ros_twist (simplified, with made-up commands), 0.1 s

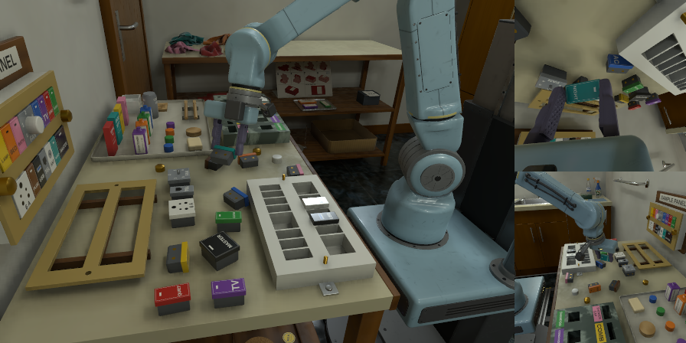R 491 -29 89, 19 26 -95, -80 59 0, 43. Camera 576 600 388, -17 -86 -48, -98 19 2

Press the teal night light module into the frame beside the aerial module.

twist: {linear: {x: -0.047, y: 0.036, z: 0.011}, angular: {x: -0.35, y: 0.35, z: -1.02}}
gripper: {position: 0.034}
